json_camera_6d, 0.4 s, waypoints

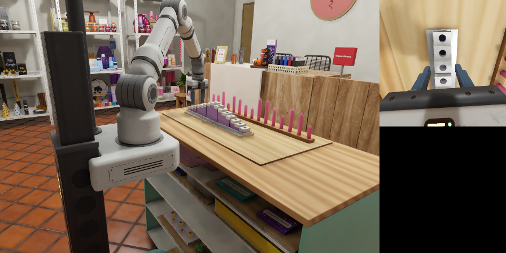R 44 -137 1459, -1 95 31, 82 -17 54, 54. Base. Camera 409, 1 -95 -31
{"arm": {"position": [0.044, -0.137, 1.459], "rotation": [-0.568, -0.257, 0.782, 0.823, -0.170, 0.542], "gripper": 0.054}, "base": [0.000, 0.000, 0.000]}

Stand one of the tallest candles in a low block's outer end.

{"arm": {"position": [0.064, -0.205, 1.428], "rotation": [-0.898, -0.141, 0.417, 0.440, -0.277, 0.854], "gripper": 0.054}, "base": [0.000, 0.000, 0.000]}
